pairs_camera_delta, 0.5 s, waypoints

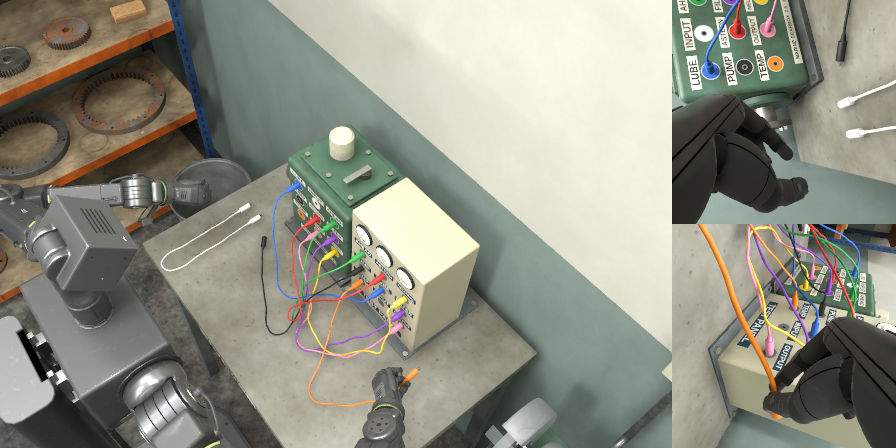R 144 337 1392, 67 -5 74, -58 -66 48, 0, tips 12 30 105, 14 45 106, 5 37 54, -8 36 48, -18 34 44. L -349 -79 1688, 15 -20 97, -98 -16 12, 9, tips 12 -24 104, 13 -55 105, 5 -36 62, -8 -34 56, -18 -33 50. Base. Camera 1464, -1 -59 -81

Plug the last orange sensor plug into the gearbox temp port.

R: position x=-80 y=-63 z=-2 rotation rx=+0.1 ry=-1.1 rz=-1.3 grip=+1 thumb thumb_x=+1 thumb_y=+8 thumb_z=-2 index index_x=+1 index_y=-8 index_z=-2 middle middle_x=+0 middle_y=+0 middle_z=+1 ring ring_x=+0 ring_y=+0 ring_z=+1 little little_x=+0 little_y=+0 little_z=+0 | L: position x=-1 y=+0 z=+1 rotation rx=-0.1 ry=+0.1 rz=+0.0 grip=+1 thumb thumb_x=+0 thumb_y=+0 thumb_z=+0 index index_x=+0 index_y=+0 index_z=+0 middle middle_x=+0 middle_y=+0 middle_z=+0 ring ring_x=+0 ring_y=+0 ring_z=+0 little little_x=+0 little_y=+0 little_z=+0 | base forward=+0 left=+0 turn_left=+0.0
